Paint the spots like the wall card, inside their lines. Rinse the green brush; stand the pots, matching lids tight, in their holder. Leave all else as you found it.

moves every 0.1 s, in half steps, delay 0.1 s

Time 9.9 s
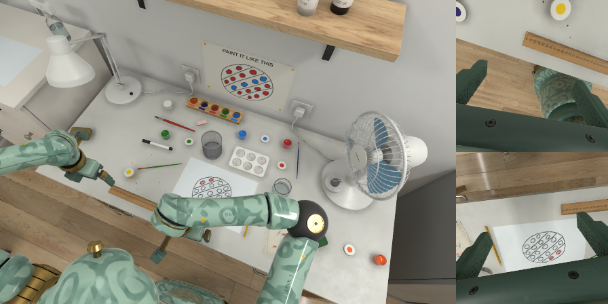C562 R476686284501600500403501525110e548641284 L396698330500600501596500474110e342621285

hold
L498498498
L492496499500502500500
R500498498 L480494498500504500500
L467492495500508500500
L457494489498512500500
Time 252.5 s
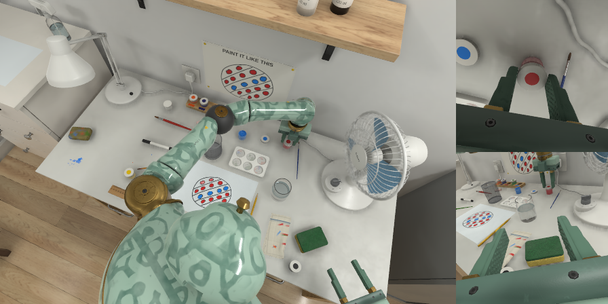C562 R584694266469517594595500531064e581660148 L568728383500600500588500452037e497665366

L498504498498612500500e500510500
L500504498498614500500
L500504498500614500500
L500504498500612500500
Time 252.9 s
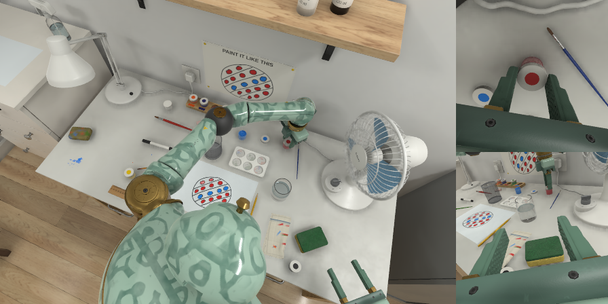C562 R584694266469517594595500531064e581660148 L568728383500600500523500403037e497667366

L500504498500612502500
L500506498500612502500
L498506498498612502500
L498506498498612502500e500506498
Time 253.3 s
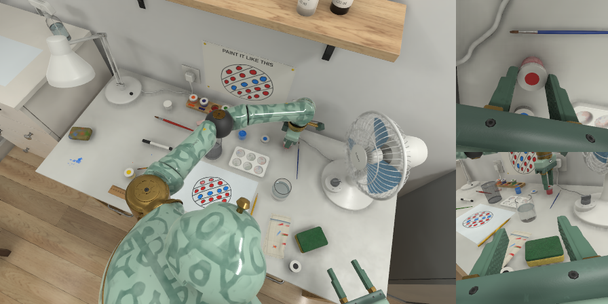C562 R584694266469517594595500531064e581660148 L568728383500600500444501417037e497670366

L498506498500612502500
L498506498500606500500
L498506498498568500500
hold
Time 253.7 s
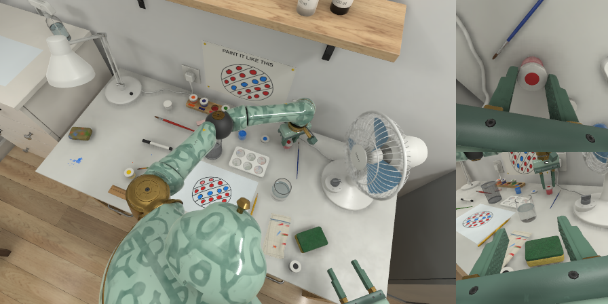C562 R584694266469517594595500531064e581660148 L568728383501600500402501480037e496672366

L498504498500504502500
hold
hold
hold
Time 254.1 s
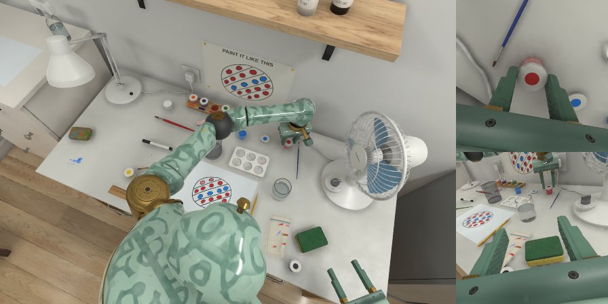C562 R584694266469517594595500531064e581660148 L568728383501600500401501484037e496672366

hold
hold
hold
hold
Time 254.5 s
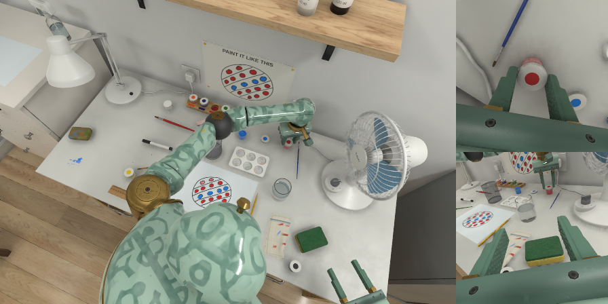C562 R584694266469517594595500531064e581660148 L568728383501600500401501484037e496672366

hold
hold
hold
hold
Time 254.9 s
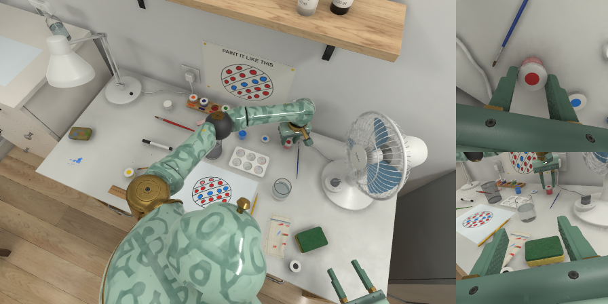C562 R584694266469517594595500531064e581660148 L568728383501600500401501484037e496672366

hold
hold
hold
hold
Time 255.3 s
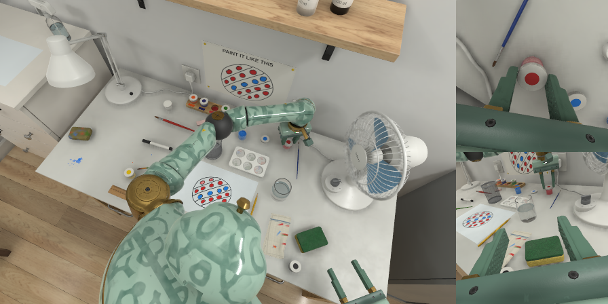C562 R584694266469517594595500531064e581660148 L568728383501600500401501484037e496672366

hold
hold
hold
hold
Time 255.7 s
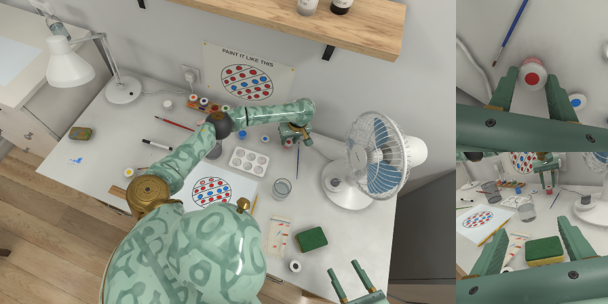C562 R584694266469517594595500531064e581660148 L568728383501600500401501484037e496672366

hold
hold
hold
hold
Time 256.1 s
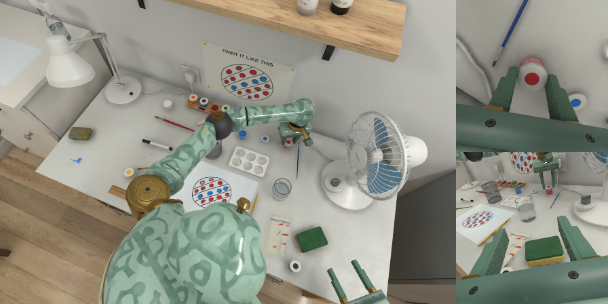C562 R584694266469517594595500531064e581660148 L568728383501600500401501484037e496672366

hold
hold
hold
hold
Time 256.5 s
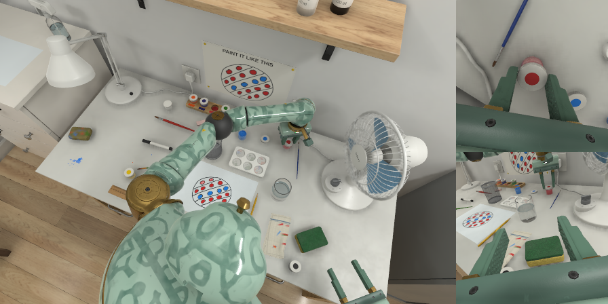C562 R584694266469517594595500531064e581660148 L568728383501600500401501484037e496672366

hold
R465506539500488500500 L498468496
R430512578500478500500 L493432493498496502500
R417514595500474500500 L474420474498480500500
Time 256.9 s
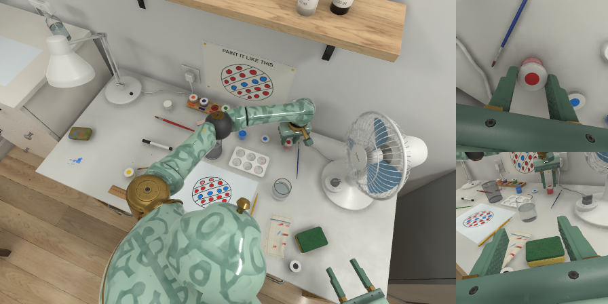C562 R579695272463517591593500537064e587668154 L567723382500600500401500484037e496668367

R417514591500474500500e560558596 L450430448500464500500
R415512591500474500500 L428442425500450500500
R417512591500474500500 L415454414496442502500
R419514591500474500500 L411462411496438504500
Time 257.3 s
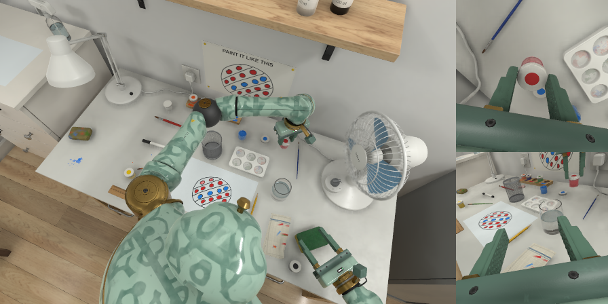C562 R561698292446517583584500555064e598679177 L556709370502600502410502456037e481660375

R417516591500474500500 L412462409496436504500
R417516591498474500500 L412460407496436502500
R419514591498474498500 L412460409498438502500
R419514591500474498500e491514639 L412460409498438502500
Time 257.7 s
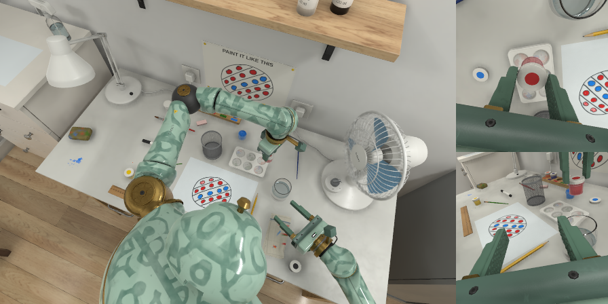C562 R545701309432517572573500568064e602684199 L540702354501600501435501424037e471652377

R424514584500476500500e480514628 L420464408498440502500
R452508552500484500500 L453478413498450502500
R483502517 L494494418498464502500
L529506432498482502500
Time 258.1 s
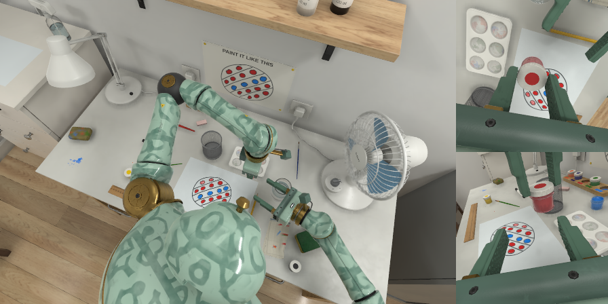C562 R530703325421517559560500580064e599687224 L525695333501600501474501403037e469639376

L544514448
L530512474498498500500
L511504491
hold
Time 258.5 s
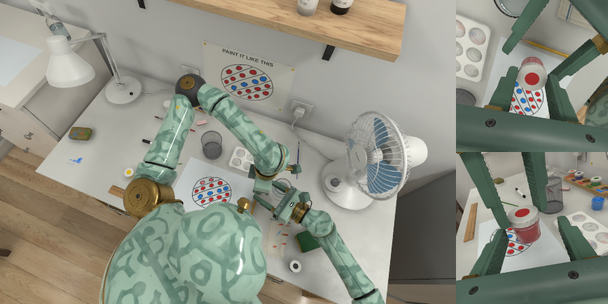C562 R530703325421517559560500580064e599687224 L532698324500600500479500402037e478638373

hold
hold
hold
hold
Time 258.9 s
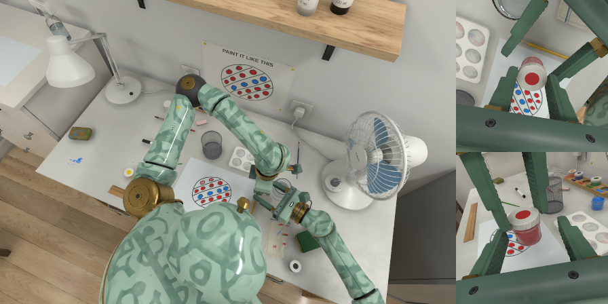C562 R530703325421517559560500580064e599687224 L532698324500600500479500402037e478638373

hold
hold
hold
hold
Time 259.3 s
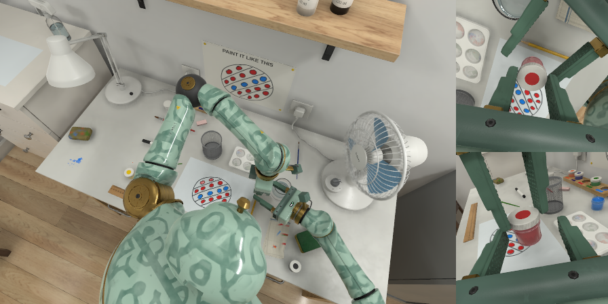C562 R530703325421517559560500580064e599687224 L532698324500600500479500402037e478638373

hold
hold
hold
hold
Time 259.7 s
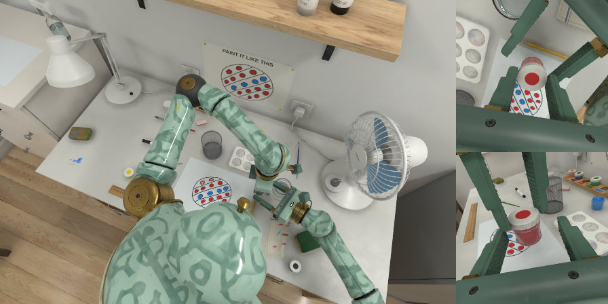C562 R530703325421517559560500580064e599687224 L532698324500600500479500402037e478638373

hold
hold
hold
hold
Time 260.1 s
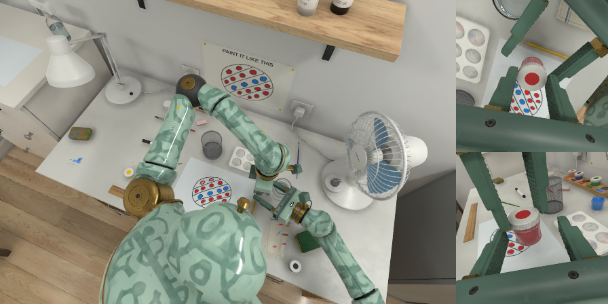C562 R530703325421517559560500580064e599687224 L532698324500600500479500402037e478638373

hold
hold
hold
hold
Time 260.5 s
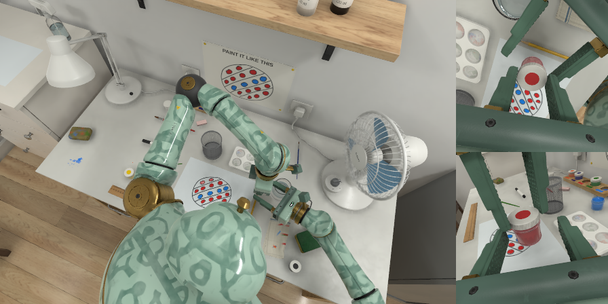C562 R530703325421517559560500580064e599687224 L532698324500600500479500402037e478638373

hold
hold
hold
hold
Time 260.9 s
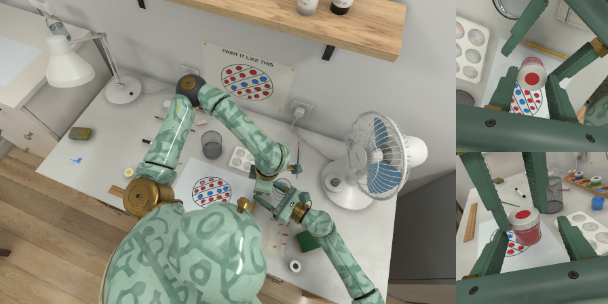C562 R530703325421517559560500580064e599687224 L532698324500600500479500402037e478638373

hold
hold
hold
hold
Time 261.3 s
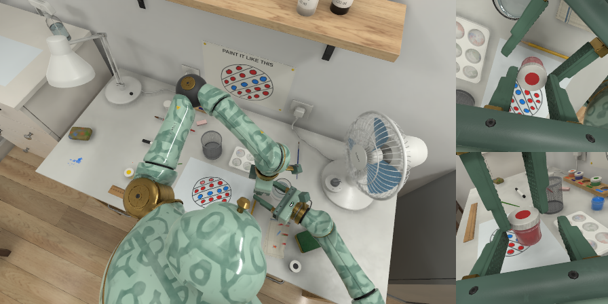C562 R530703325421517559560500580064e599687224 L532698324500600500479500402037e478638373

hold
hold
hold
hold
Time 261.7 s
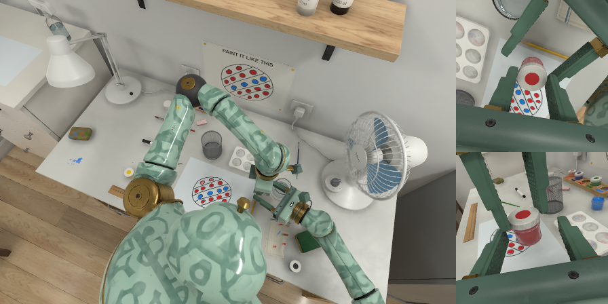C562 R530703325421517559560500580064e599687224 L532698324500600500479500402037e478638373

hold
hold
R490504501500500500481
R482506499500500500460
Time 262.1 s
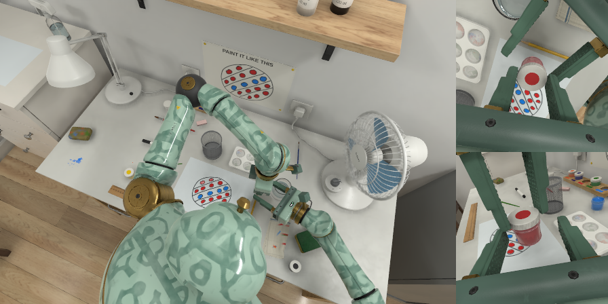C562 R530703325421517559560500580064e599687224 L532698324500600500479500402037e478638373

R486504499500500500460
R494500500500500500465
L500498498500500500500
R498500500 L500498498500506500500
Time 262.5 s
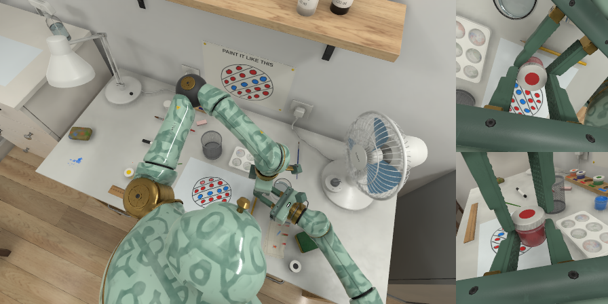C562 R528704325421517559560500580031e599688225 L532698324500600500479500402037e478638373

L500498498500538500500
L500498498498572500500
L500498498498586500500
L500498498498590498500
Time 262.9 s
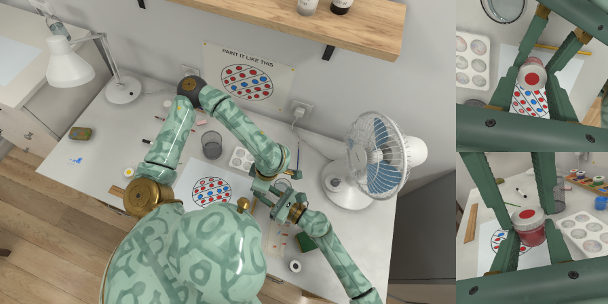C562 R528704325421517559560500580031e599688225 L532698324500600500447500415037e479643374

L500498498498592498500
L500498498498590500500
L498500498498590500500
L498500498498590500500
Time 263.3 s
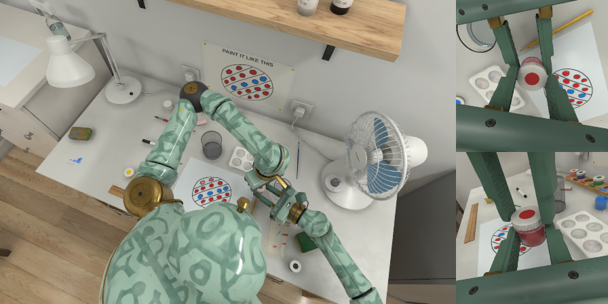C562 R528704325421517559560500580031e599688225 L532698324500600500406500467037e480649375

L498498498500590500500
L500498498500590500500
L500498496498590502500e510540499
L498498498498588502500
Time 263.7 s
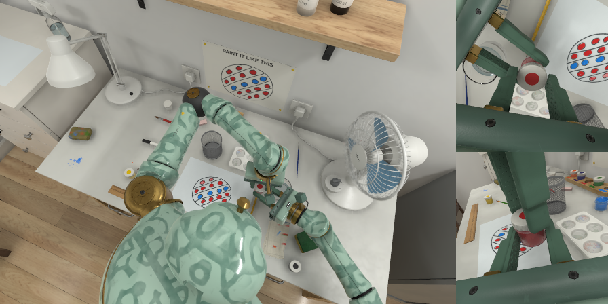C562 R528704325421516559560500580031e599688225 L532698324501600500406501534037e481657375

L498500498498588500500
L498500498500590500500
L500498498500590502500
L500498498500590502500e506506498
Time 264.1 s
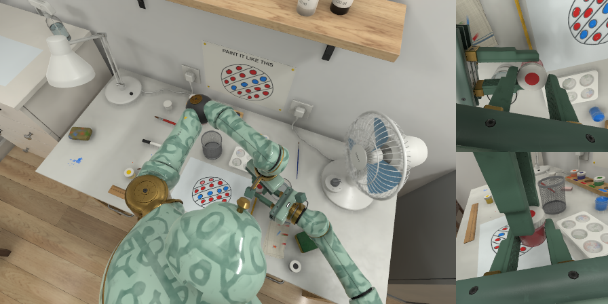C562 R528704325421516559560500580031e599688225 L532698324501600500447500585037e483663374

L498498498500590500500e500494500
L498498498500590500500e500496500
L498498500498590500500e500500500
L500498500498590500500e500498500
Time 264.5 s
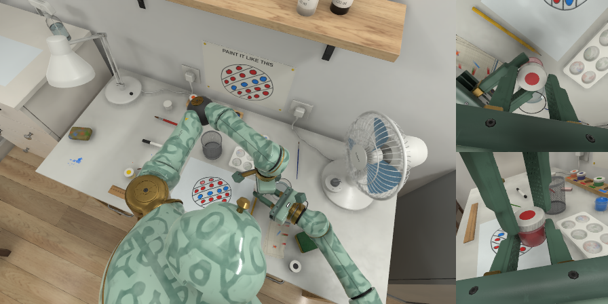C562 R528704325421516559560499580031e599688225 L532698324500600500511500599037e483663374

L500498500500590500500e502496500
L498498498500590500500e502500500
L498498498498594500500e500502500
L500498500498590500500
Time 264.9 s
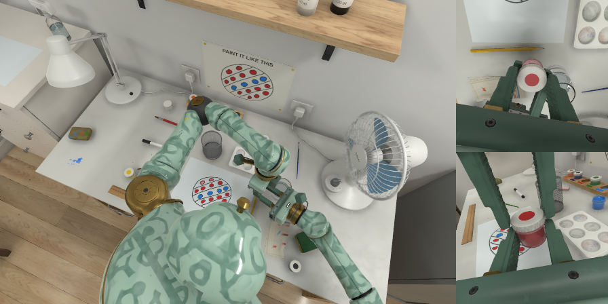C562 R528704325422517561562500579032e599688224 L532698324500600500569500572038e483663374

L500498498498556500500
L498498496500522500500
hold
hold
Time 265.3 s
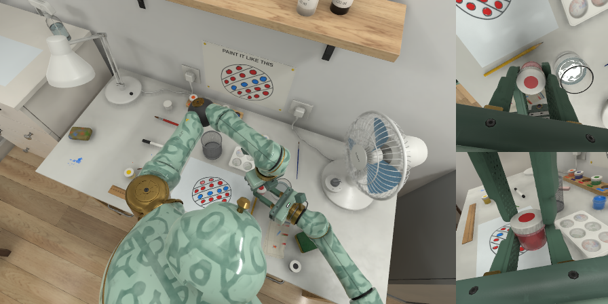C562 R528704325422517561562500579031e599688224 L532698324501600501588499547037e483665374

hold
hold
hold
hold
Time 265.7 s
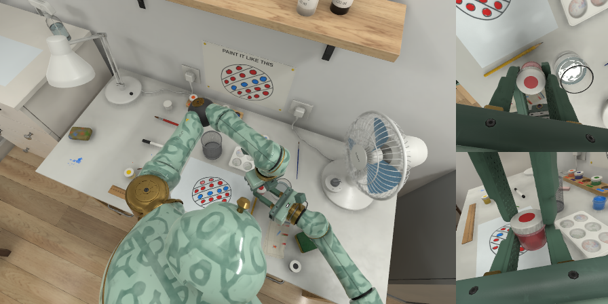C562 R528704325422517561561500579031e599688224 L532698324501600501588499547037e483665374

hold
hold
hold
hold
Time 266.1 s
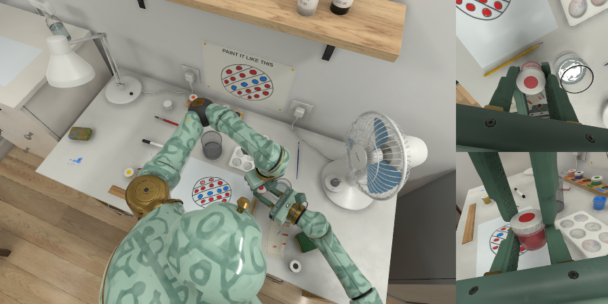C562 R528704325422517561561500579031e599688224 L532698324501600501589499546037e483665374

hold
hold
hold
hold
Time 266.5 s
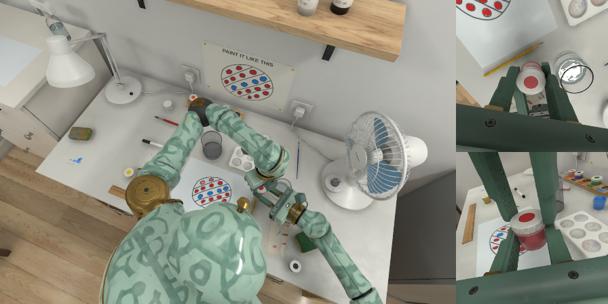C562 R528704325422517561561500579031e599688224 L532698324501600501589499546037e483665374

hold
hold
hold
hold
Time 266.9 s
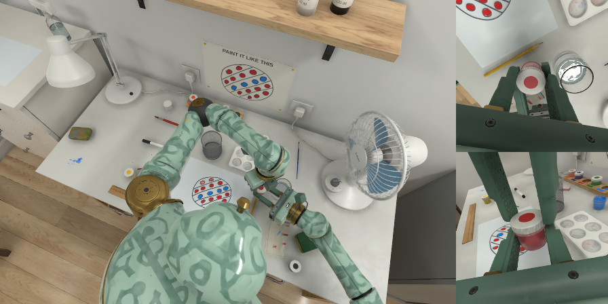C562 R528704325422517561561500579031e599688224 L532698324501600501589499546037e483665374

hold
hold
hold
hold
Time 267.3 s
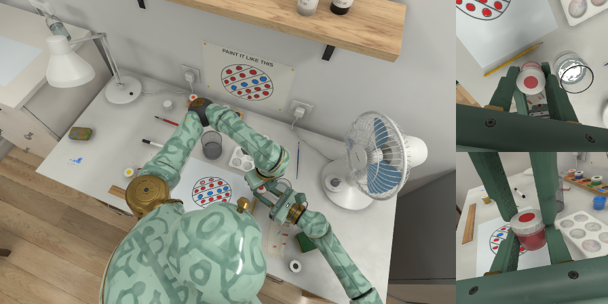C562 R528704325422517561561500579031e599688224 L532698324501600501589499546037e483665374

hold
hold
hold
hold
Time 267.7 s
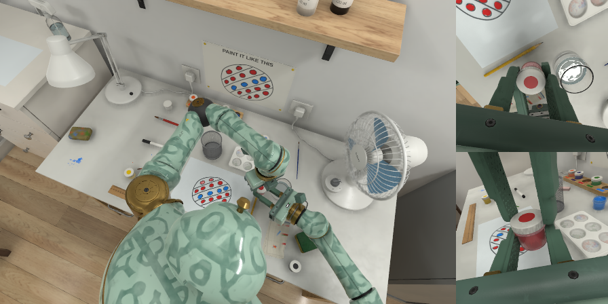C562 R528704325422517561561500579031e599688224 L532698324501600501589499546037e483665374

hold
hold
hold
hold
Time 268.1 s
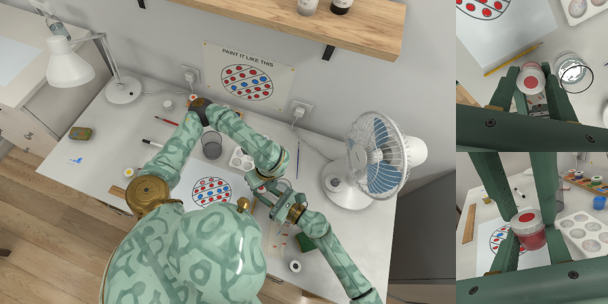C562 R528704325422517561561500579031e599688224 L532698324501600501589499546037e483665374

hold
hold
hold
R500498500500500500500
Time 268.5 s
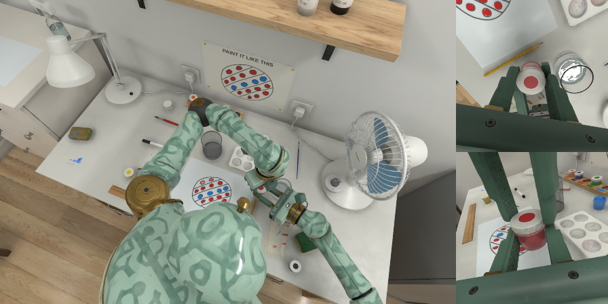C562 R528704325422517561561500579031e599688224 L532698324501600501589499546037e483665374

hold
hold
R500500500
R500500500500498500533
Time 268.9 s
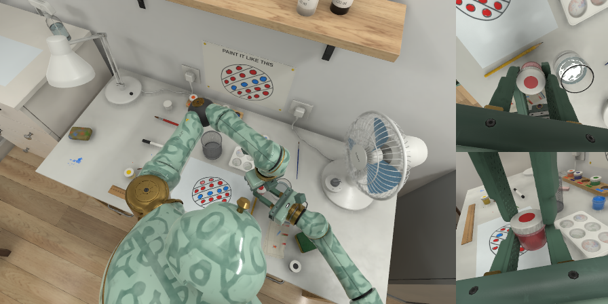C562 R528704325423517561562500578031e599688224 L532698324501600501589499546037e483665374

hold
hold
R498498498
L498498500
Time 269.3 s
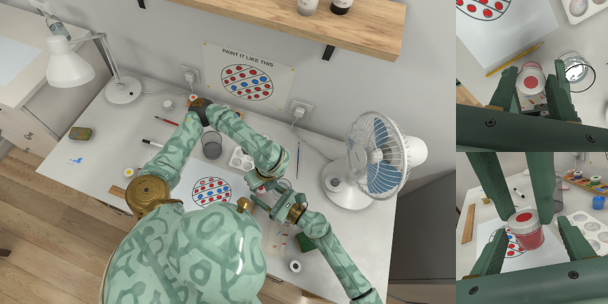C562 R528704325422517561562500579064e599688224 L532698324500600500589500545037e484665374

L479488514
L457476534500498500500
L452484556498468500500
L462502575500428502500
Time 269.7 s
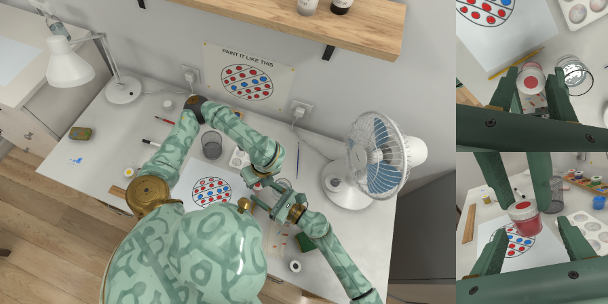C562 R528704325422517561561500579064e599688224 L526695329501600500588499548037e473662377

L469512585500408502500
L471514585502404500500
L469514585502404500500
L471514585502404500500
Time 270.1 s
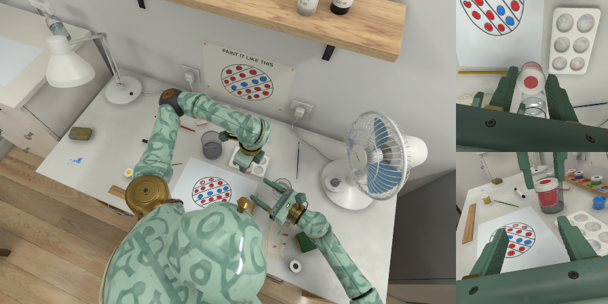C562 R528704325422517561561500579064e599688224 L519698347500600500538500592037e454660380

L471514585502404502500
L471514585502404502500
L471514585502406500500
L471514587502404500500
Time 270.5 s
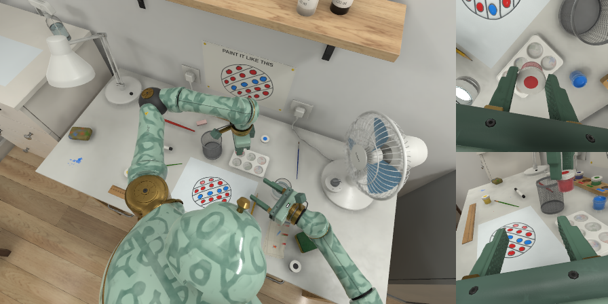C562 R528704325422517561561500579064e599688224 L514701364500600499476500597037e444660379

L471514587502404500500
L471512585502406502500
L471514585502406502500
L471514587502404500500
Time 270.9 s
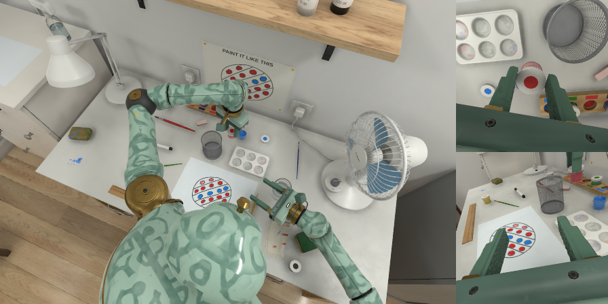C562 R528704325422517561561500579064e599688224 L506704385500600499413500549037e434659377

L471514585502404500500
L471514585502404502500
L471512585502404502500
L471512587502404502500
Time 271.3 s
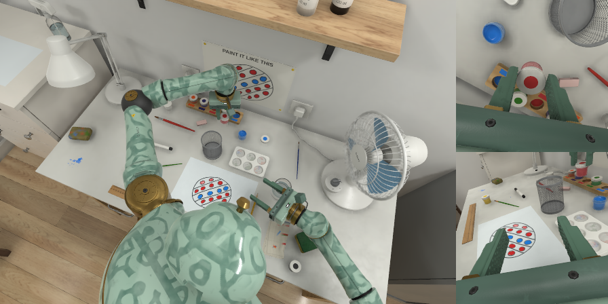C562 R528704325422517561561500579064e599688224 L500708404500600499402500478037e433660377

L473514586502406500500
L473516584504406500500
L476528574502416502500
L481544562502432502500
